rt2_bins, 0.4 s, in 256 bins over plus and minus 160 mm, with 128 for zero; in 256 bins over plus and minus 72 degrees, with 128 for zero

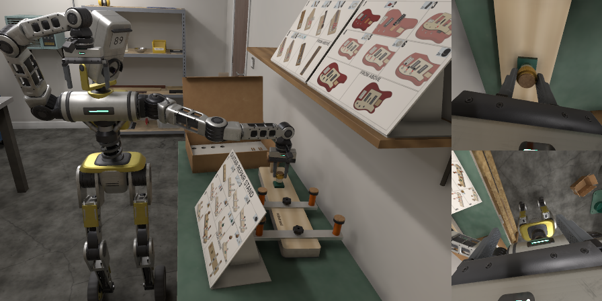R 278 22 512, 0 0 -100, 0 -100 0, 110. L 212 754 99, 0 0 -100, -23 -97 0, 37. Base. Camera 1401 328 783, -90 14 -42, 13 99 4

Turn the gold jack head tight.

0 128 128 128 128 128 128 0 128 128 128 128 128 97 193 128 128 128
